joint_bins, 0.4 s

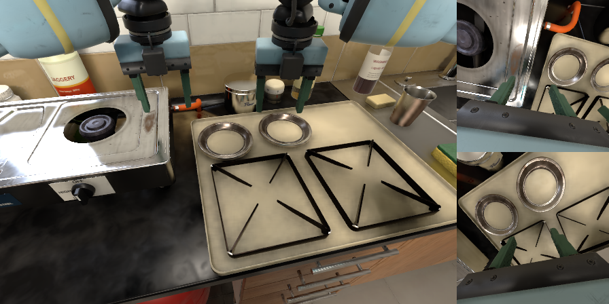R joints 140 34 -94 85 -76 97 -114, 569 -198 984, 0 -1 -100, -26 -97 1, 70. L joints 138 4 -92 55 104 -98 52, 611 23 994, 1 0 -100, 0 -100 0, 70. Torso joints 329. Base. Head -12 45. Camera 219 -18 1231, 69 -15 -71, -21 -98 0

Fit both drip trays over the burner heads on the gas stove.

128 128 128 128 128 128 128 162 128 128 128 129 128 128 128 161 128 130 81 128 128 128
